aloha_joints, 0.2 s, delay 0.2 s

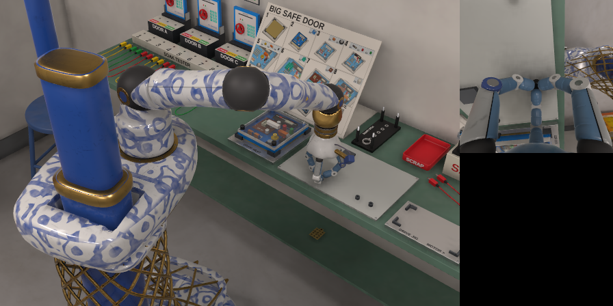R joints -71 -67 -117 105 -72 60 -136, 256 -416 10, -1 0 -100, -53 85 0, 8, tips 0 -12 133, 10 6 133, -10 6 133. Torso joints 525. Base. Camera -971 -740 1061, 71 35 -61, 43 -90 -2
[-1.245, -1.176, -2.040, 1.828, -1.263, 1.051, -2.379, 0.06, 0.000, -0.012, 0.133, 0.010, 0.006, 0.133, -0.010, 0.006, 0.133, 0.525, 0.000, 0.000, 0.000]

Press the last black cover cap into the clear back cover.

[-1.238, -1.102, -1.957, 1.838, -1.178, 1.117, -2.383, 0.00, 0.000, -0.007, 0.129, 0.003, 0.002, 0.128, -0.003, 0.002, 0.128, 0.525, 0.000, 0.000, 0.000]
